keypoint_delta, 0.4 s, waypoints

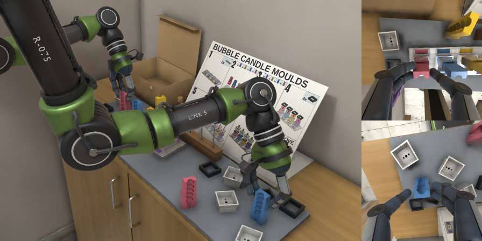R 205 580 601, 0 100 0, -62 0 79, 41, tips 0 -30 146, 12 28 147, -12 29 147. L -169 568 1041, 4 100 5, 62 1 -78, 27, tips 0 23 145, 12 -20 147, -12 -22 147. Base. Camera 678, 2 54 84, 100 -3 0

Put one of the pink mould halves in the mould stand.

R500500500496500505504500496t500505500i500494500m500494500 L500501500490499513510500488t500498500i500502499m500502500 B500500500
